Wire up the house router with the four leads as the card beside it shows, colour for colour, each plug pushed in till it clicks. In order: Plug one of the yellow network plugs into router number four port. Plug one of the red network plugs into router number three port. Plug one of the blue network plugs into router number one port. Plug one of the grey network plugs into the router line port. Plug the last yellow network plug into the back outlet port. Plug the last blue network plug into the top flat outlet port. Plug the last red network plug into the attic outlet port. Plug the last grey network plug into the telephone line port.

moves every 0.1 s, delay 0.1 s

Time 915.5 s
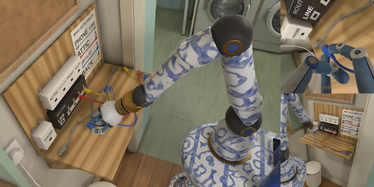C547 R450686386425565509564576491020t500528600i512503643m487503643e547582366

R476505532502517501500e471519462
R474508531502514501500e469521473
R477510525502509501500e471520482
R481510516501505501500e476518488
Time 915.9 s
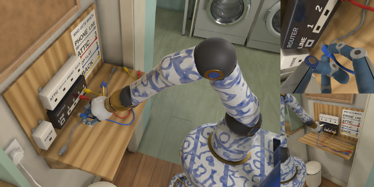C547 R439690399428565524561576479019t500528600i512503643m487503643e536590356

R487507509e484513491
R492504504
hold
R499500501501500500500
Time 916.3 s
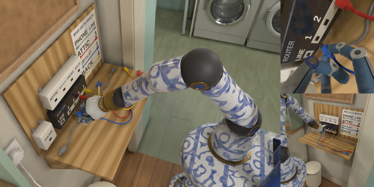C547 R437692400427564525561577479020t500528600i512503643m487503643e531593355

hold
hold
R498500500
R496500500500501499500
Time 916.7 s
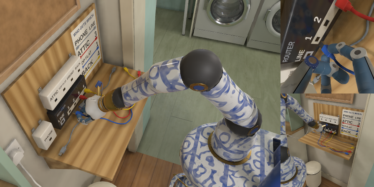C547 R436692401428564525561577479020t500528600i512503643m487503643e531594354

R495499501500501498500e498501500
R494499502500501498500e498501502
R493499502500501498500e497501504
R493499502e497501504
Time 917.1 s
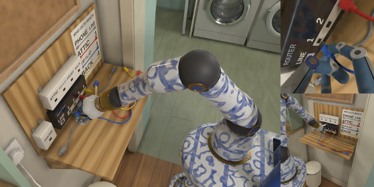C547 R434692401430566527562575478019t500528600i512503643m487503643e530594355

R493498502e497502503
R494499503e496503502
R494500503e496503501
R495500502e497503500
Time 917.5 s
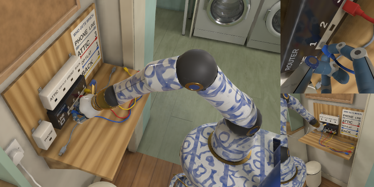C547 R431692402430567526563575478020t500528600i512504644m487504643e528595356

R496500501e498502500
Re498501500
hold
hold
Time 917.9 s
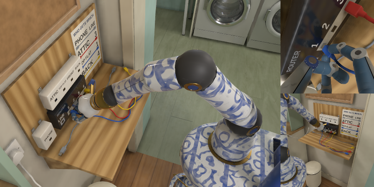C547 R431692402430567526563575478020t500528600i512504644m487504643e528595356

R498501501
R496500501
R494500502
R492500503
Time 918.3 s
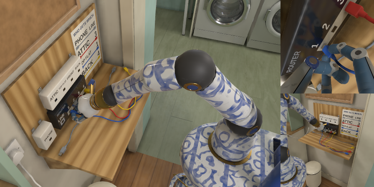C547 R430691402430567527563575478020t500528600i512505644m488505643e528595357

R491501503
R490501503
R491502503
R494501502
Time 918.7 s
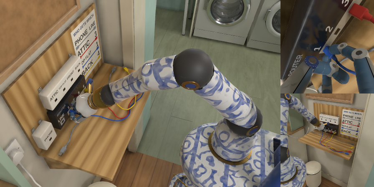C547 R429691403431567526563574478021t500528600i512506643m487506643e527596358

hold
R494501502
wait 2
Ri507504499m493504499
hold
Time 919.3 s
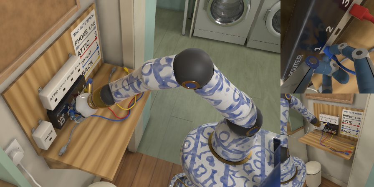C547 R429691403431567526563574478021t500528600i512506643m487507643e527596358

Ri508504498m492504498
Rt500500501i509504500m491504500
Ri503502503m497501503
Rt500501502i498499503m503499503
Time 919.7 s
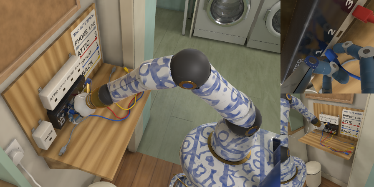C547 R427692404430567526563575478035t500528601i522511642m478512642e526596359

Ri495498503
Ri497499502m503499502
Rm501500502
Ri499500501
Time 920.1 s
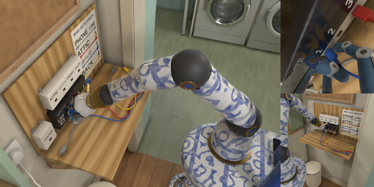C547 R427692404430567526563575478032t500529602i519511646m481511646e526596358

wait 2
R501498500
R502495499
R505490498
R507486497
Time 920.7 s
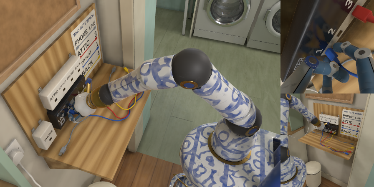C547 R428690403430566526563575478031t500529602i518510647m481511646e528595359

R510484492500499500500
R512484485500497501500
R515486474500495502500
R516491466500494502500
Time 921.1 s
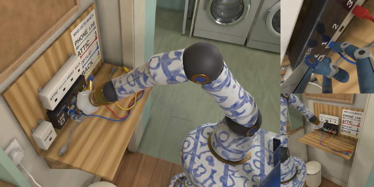C547 R433683397428565524562576481031t500529602i518510647m481511646e535590356

R517499460499492501500
R517506459500491501500e514499475
R514511467500493500500e507505473
R509513475500495500500
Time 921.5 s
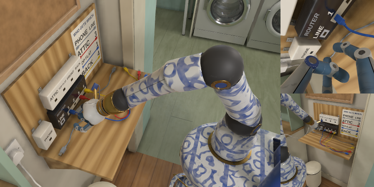C547 R439684380425564515563577487031t500529602i518510647m481511646e541589345

R505511487
R502508494
hold
hold
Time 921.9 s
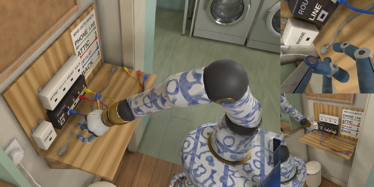C547 R440688377424564514563577489031t500529602i518510647m481511646e540591341

hold
R495505504
R489511508500499500500
R480518515
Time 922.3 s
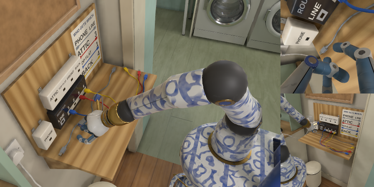C547 R438690378425564513563577489031t500529602i518510647m481511646e537593342

R475522519
R473522518
R476518514
R483513509
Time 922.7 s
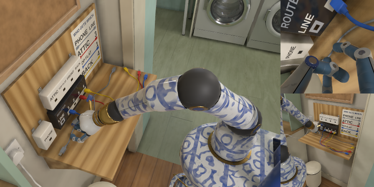C547 R428699385425565513564576489031t500529602i518510647m481511646e525601345

R489511505
R495508501
R502506499
R510503496
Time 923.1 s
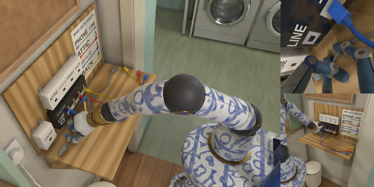C547 R425703386425565513564576489031t500529602i518510647m482511646e521605345

R517501494
R522501493
R522501493
R517499494
